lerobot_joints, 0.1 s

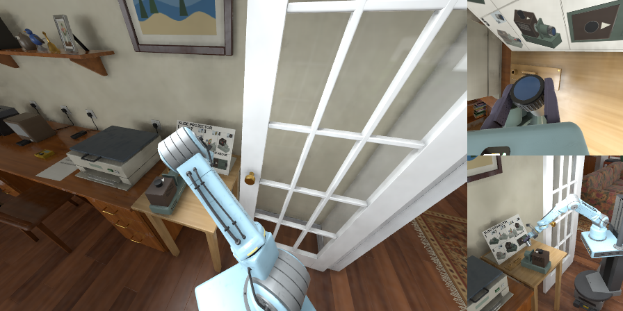R joints 154 -50 147 103 -43 -25 -73, 716 38 141, 71 2 -70, -38 -83 -41, 48. Torso joints 534. Head -25 39. Camera 17 148 752, 70 -33 -63, -43 -90 0
{"j1.pos": 153.7, "j2.pos": -49.6, "j3.pos": 146.5, "j4.pos": 102.6, "j5.pos": -42.6, "j6.pos": -25.5, "j7.pos": -72.7, "grip.pos": 67, "t1.pos": 533.6, "pan.pos": -25.4, "tilt.pos": 39.3}

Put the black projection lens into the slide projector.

{"j1.pos": 155.6, "j2.pos": -50.8, "j3.pos": 146.9, "j4.pos": 97.3, "j5.pos": -61.0, "j6.pos": -29.7, "j7.pos": -50.7, "grip.pos": 53, "t1.pos": 534.0, "pan.pos": -25.5, "tilt.pos": 39.3}
